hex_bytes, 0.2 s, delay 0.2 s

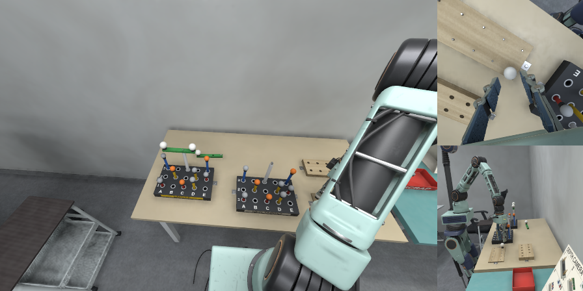R 466 671 352, 0 100 0, -76 -1 -65, 45. Base. Camera 757, 0 74 67, 100 0 0

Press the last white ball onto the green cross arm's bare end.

800800800800800800AC7800800800
